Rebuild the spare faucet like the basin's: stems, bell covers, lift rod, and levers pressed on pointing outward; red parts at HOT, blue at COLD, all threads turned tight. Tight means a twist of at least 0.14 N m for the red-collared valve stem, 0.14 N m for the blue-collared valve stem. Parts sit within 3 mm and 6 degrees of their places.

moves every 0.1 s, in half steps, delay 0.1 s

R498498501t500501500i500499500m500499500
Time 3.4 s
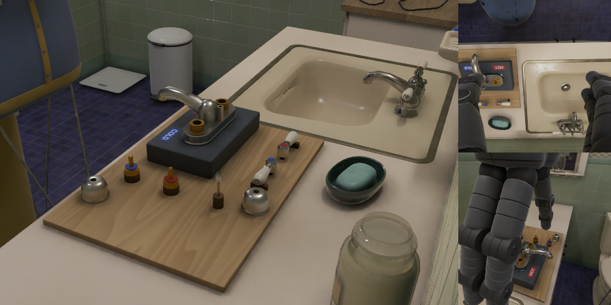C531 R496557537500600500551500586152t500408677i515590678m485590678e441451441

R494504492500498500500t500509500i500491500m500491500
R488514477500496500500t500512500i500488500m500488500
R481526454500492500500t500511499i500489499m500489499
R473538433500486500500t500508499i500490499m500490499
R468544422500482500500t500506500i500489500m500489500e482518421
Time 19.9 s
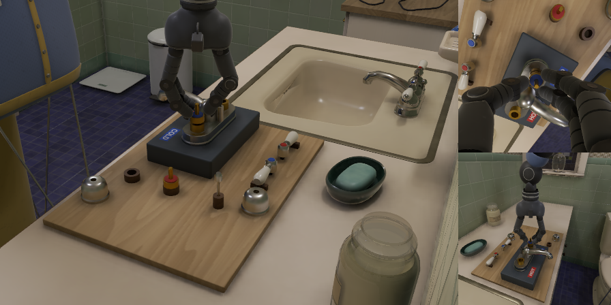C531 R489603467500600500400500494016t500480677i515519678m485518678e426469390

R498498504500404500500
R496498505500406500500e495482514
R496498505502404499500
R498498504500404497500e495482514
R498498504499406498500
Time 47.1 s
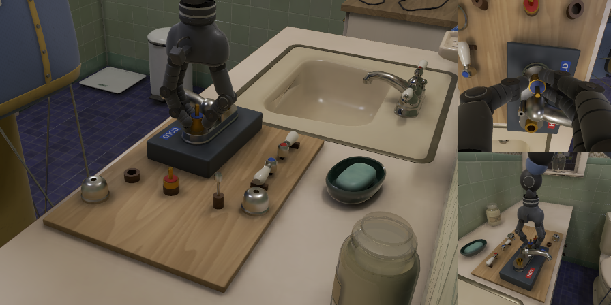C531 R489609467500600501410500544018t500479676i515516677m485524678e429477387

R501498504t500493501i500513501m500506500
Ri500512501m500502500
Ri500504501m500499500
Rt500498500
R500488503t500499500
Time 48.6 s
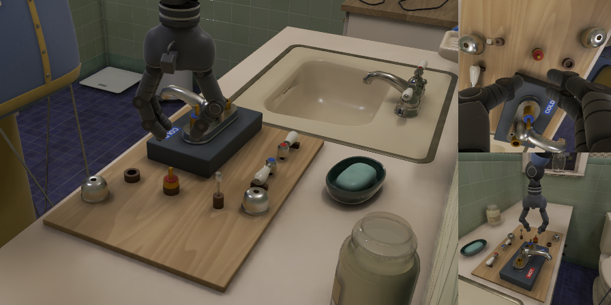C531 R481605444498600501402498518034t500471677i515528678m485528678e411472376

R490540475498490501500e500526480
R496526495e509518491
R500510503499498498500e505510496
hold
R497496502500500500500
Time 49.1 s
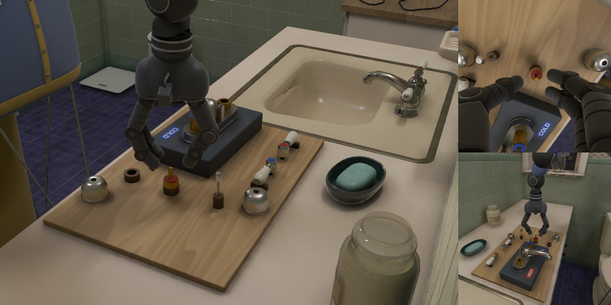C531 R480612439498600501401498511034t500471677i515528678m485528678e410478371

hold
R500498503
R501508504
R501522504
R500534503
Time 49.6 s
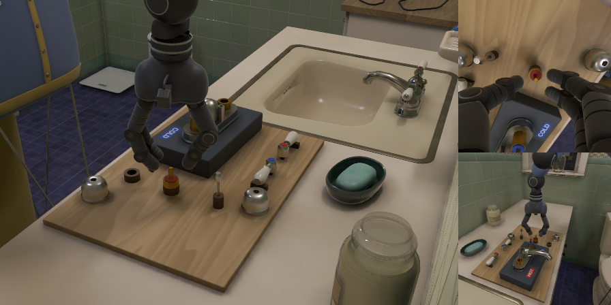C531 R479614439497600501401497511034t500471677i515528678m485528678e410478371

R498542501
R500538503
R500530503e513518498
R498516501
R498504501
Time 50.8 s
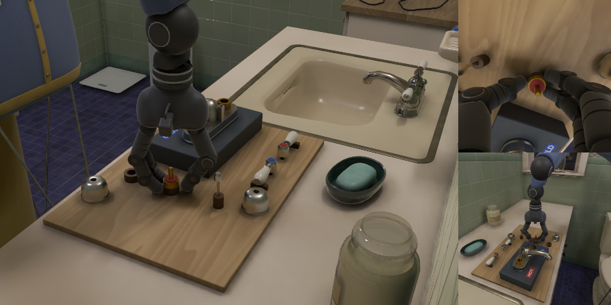C531 R480624439497600501401497511026t500476677i515524678m485524678e415485370

Rt500505500i500495500m500495500
Rt500505500i500495500m500495500
Rt500499500i500498500m500500499
Rt500505498i500496498m500496498
Rt500511496i500492497m500491497
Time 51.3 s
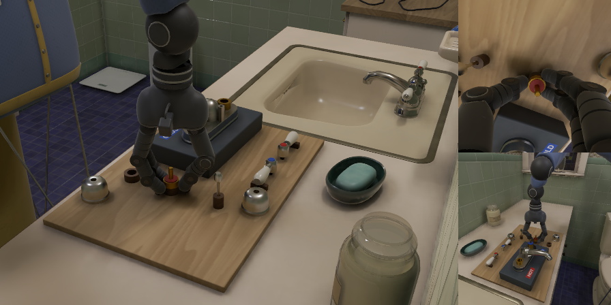C531 R480624439497600501401497511019t500479677i515520679m485521678e415485370

Rt500513495i500491497m500490497
Rt500510496i500493498m500493498
Rm500493498
hold
hold
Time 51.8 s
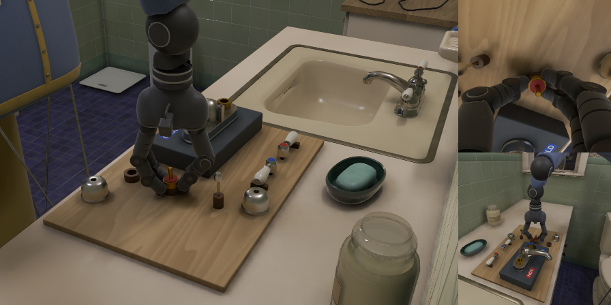C531 R480625439497600501401497511016t500481676i515519678m485520678e415485370

R500474503
R500452503
R500444503
R497450502t500510496i500492497m500491497
R500470503t500511496i500490497m500490497
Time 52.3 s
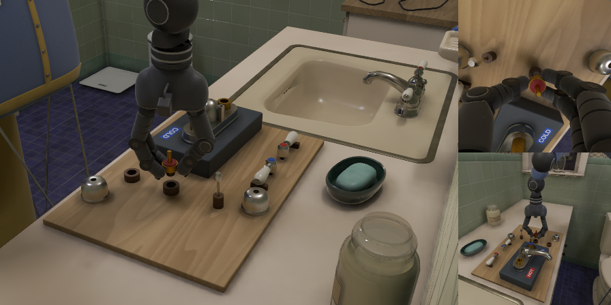C531 R479615439498600501401498511016t500481676i515519678m485520678e412480370

R501490502t500513495i500489496m500489496
R501498502
hold
hold
hold
hold
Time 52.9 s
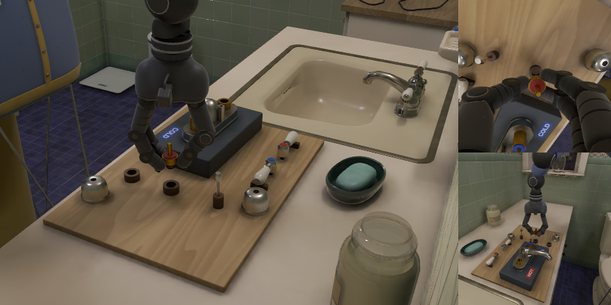C531 R480613439497600501401497511015t500481676i515519678m485519678e410479371

R497498502
hold
hold
hold
R501476504e492486506
R503456508e487474509
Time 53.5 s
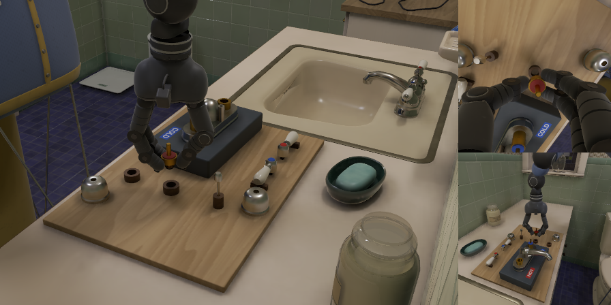C531 R479613439497600501401497511015t500481676i515519678m485519678e410479370

R508442524500502500500e492470516
R516438543
R525448561501502502500
R531464574
R537474585501502502500e554488550
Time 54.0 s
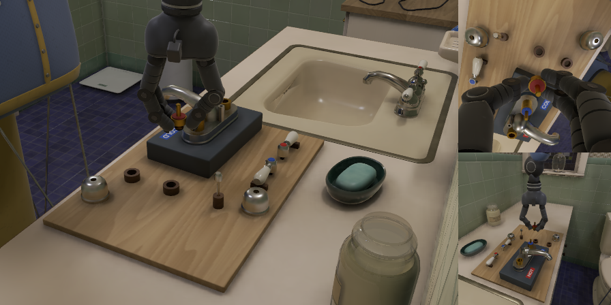C531 R484599449497600501401497513015t500481676i515519678m485519678e411470377

R538476593e557488558
R538476596502504499500e557492558
R538476596503504500500e556494556
R538478593503504500500e555498559
R537488592e555504559
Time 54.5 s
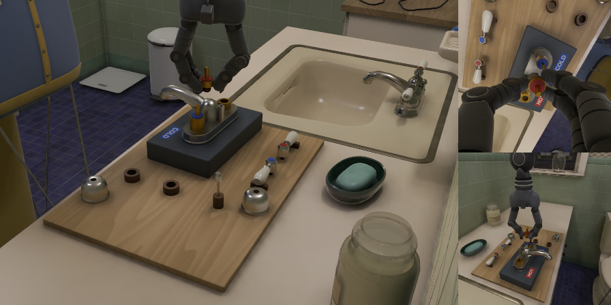C531 R495592474496600502401496516015t500481676i515519678m485519678e427466394

R532518581502502499500e557522548
R525548561e558538532
R514556532503502500500e544540513
R504546512
R497526502
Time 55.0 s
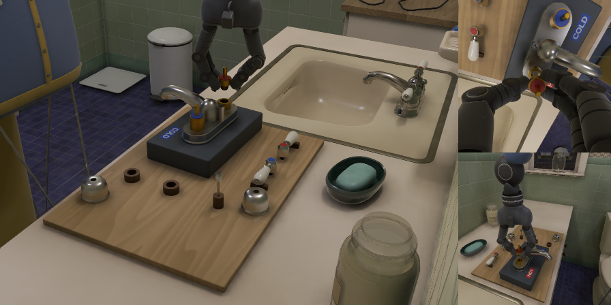C531 R502602490495600503402495518015t500481676i515519678m485519678e442472406

hold
hold
hold
R501508504499500498500
R502516506497500500500
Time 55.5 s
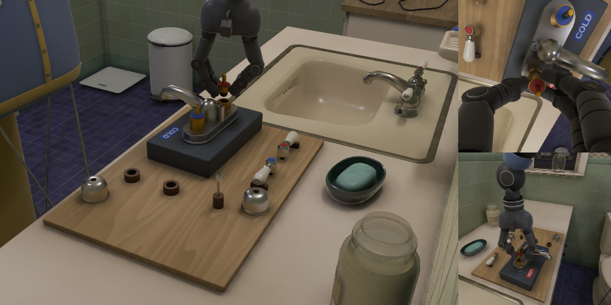C531 R501604490496600504402495518015t500481676i515519678m485519678e443474406

R502516506497500500500
R501512504497500500500
R498510501497500500500
R498512501497502500500
R500508503498512501500
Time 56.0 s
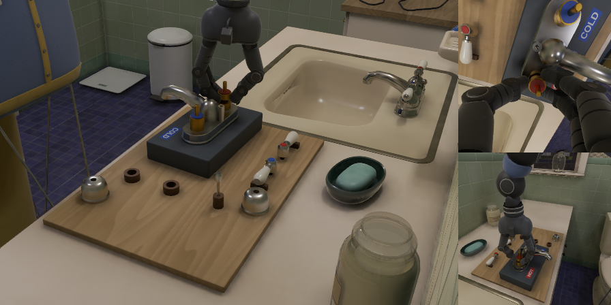C531 R502608491496600501402496518015t500481676i515519678m485519678e446476408

R500502503500526500500
R498502501500550500500e500520483
R498502501500570500500
R498502501500580500500
R498502501500578500500e502528476
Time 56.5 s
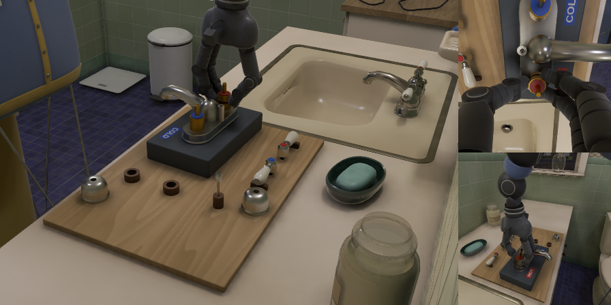C531 R501609490497600503419496558015t500481676i515518678m485519678e446479405

R498502501500548500500
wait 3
Rt500507497i500494498m500495498
Rt500499500i500499500m500499500
R501500502t500498500i500501500m500501500
Rt500497500i500503500m500503500
hold
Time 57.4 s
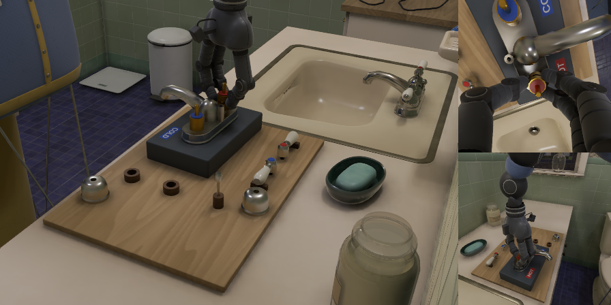C531 R501609490498600504439496579018t500479676i515519678m485520678e446483402

Rt500499500
R500496503
R500494503
R500486503497500500500m500499500
R498474504495500496500
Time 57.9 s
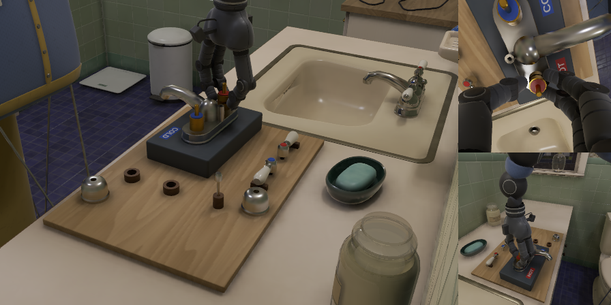C531 R501609490498600504439496579022t500478676i515522678m485522678e446483402

R498470504494500495500
R498476504
R498486504t500499500
Rm500501500
hold
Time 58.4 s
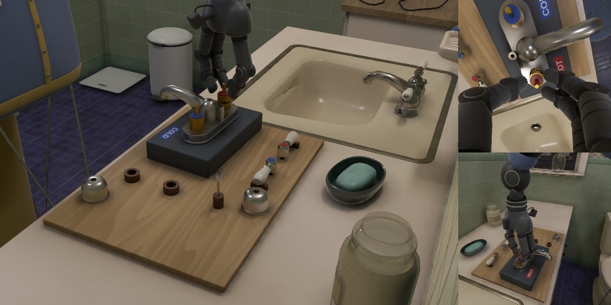C531 R501603490500600500439500579022t500477676i515522678m485522678e445478404

R500498503t500499500i500501500
hold
Rt500504500i500495500m500496500
Ri500495500
R498498504i500495500m500496500
Rt500502499i500498499
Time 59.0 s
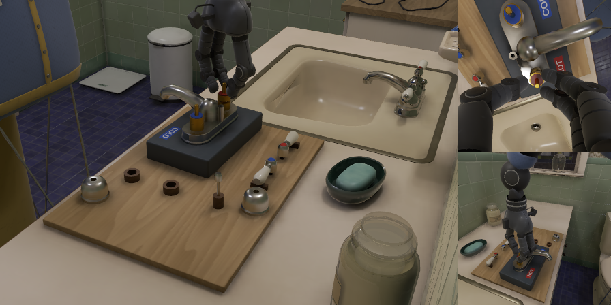C531 R501603490500600500439500579017t500480676i515519678m485519678e445478404

Rt500510496i500492497m500492497
Rt500502499i500498499m500498499
Rt500507498i500494498m500495498
Rt500494503i500504502m500504502
Rt500501500i500499500m500499500
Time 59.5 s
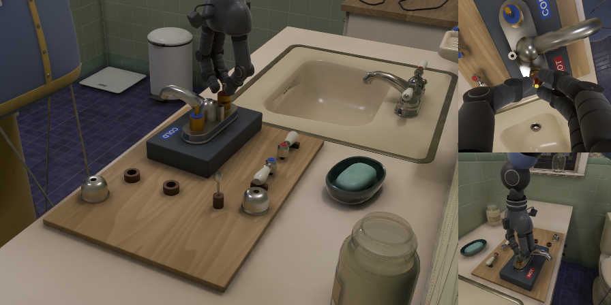C531 R501603490500600500439500579004t500487674i515513676m485514676e445478404

R500500503t500495502i500504502m500503502
R500506503
R500514503
R498516501500522500500t500499501i500503501
R499516498500558500500i500504502e510524490
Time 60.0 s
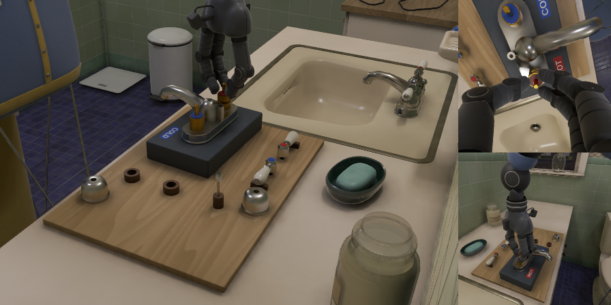C531 R501604490500600500440500580011t500482676i515514676m485517678e445479404

R499514498500582500500i500505504e509526489
R500512500499588498500i500507505
R500512503497588500500i500509506
R498512501497592500500i500510506e512532489
R500512500499592498500i500512507e509528489
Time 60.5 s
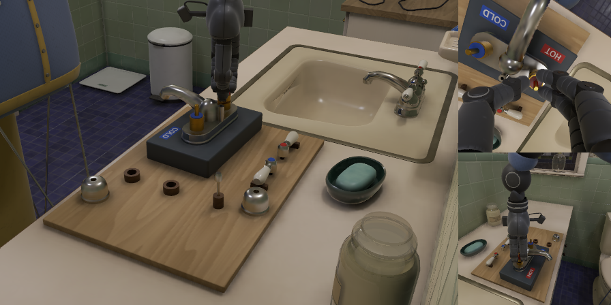C531 R500604490499600500513500599010t500481677i515511674m485517678e447484401

R500512500499590498500i500513507e509530489
R498514501497590500500i500514508e511530492
R498514501497590500500i500515508e512530493
R498514501497570500500i500517508e511524495
R498516501498534501500i500518508e509518499
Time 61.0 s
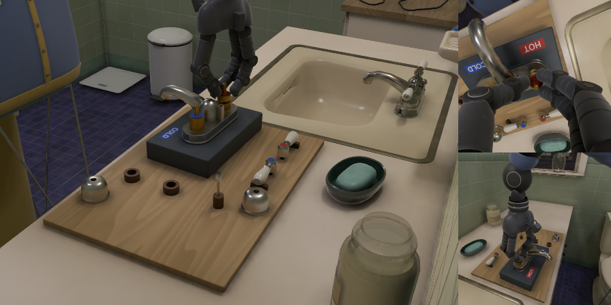C531 R500604491500600501582499557011t500481677i515512676m485517678e448490398

Ri500519508
Ri500520508
Ri500522508
Rt500499500i500523508m500501500
R500506500i500525508e501492509
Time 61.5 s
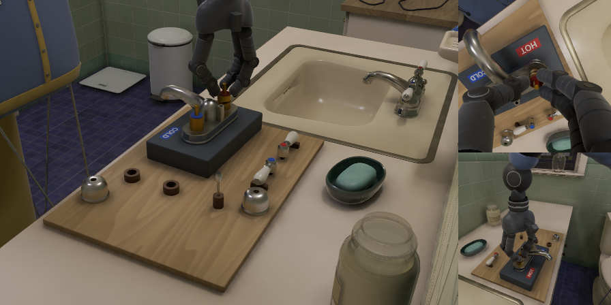C531 R500604491500600501587499550011t500481677i515512676m485517678e448491398

R498496501497498500500i500526508e493470515
R500496503497472500500i500524506e488456521
R500496503497442500500i500503500
R500494503500426500500i500486495e491474511
R500496500500416500500i500484495
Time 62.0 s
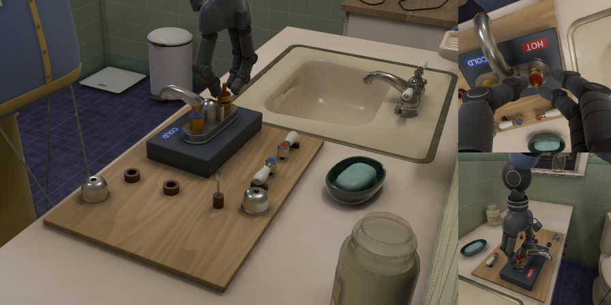C531 R500603490500600500568500573022t500480677i515533683m485518678e446483401

R500498500499408498500i500489496
R501498502499406498500e494478512
R502498503500406500500
R502498503500410500500e501500502
R502498503500416500500
